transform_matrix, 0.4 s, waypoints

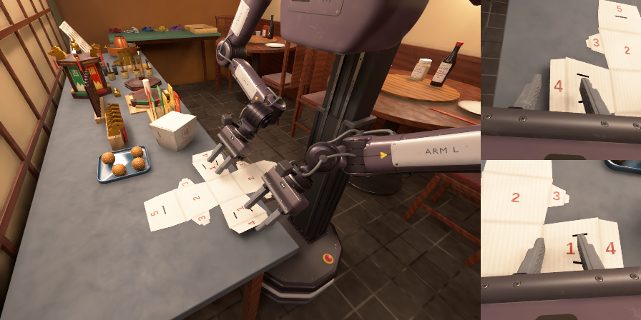R 349 -79 796, 68 -9 -73, 7 -98 18, 46. L 345 160 807, 68 -14 -72, -7 -99 13, 55. Base. Camera 544 431 1237, -39 -69 -61, -88 48 2
right matrix: 0.729 0.067 0.681 0.349 0.174 -0.981 -0.090 -0.079 0.662 0.184 -0.727 0.796; gripper: 0.046
left matrix: 0.728 -0.074 0.681 0.345 0.035 -0.989 -0.145 0.160 0.684 0.129 -0.718 0.807; gripper: 0.055
base: 0.000 0.000 0.000

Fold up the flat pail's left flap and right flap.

right matrix: 0.732 0.067 0.678 0.348 0.189 -0.976 -0.108 -0.072 0.655 0.208 -0.727 0.782; gripper: 0.054
left matrix: 0.729 -0.074 0.680 0.345 0.000 -0.994 -0.108 0.147 0.684 0.078 -0.725 0.787
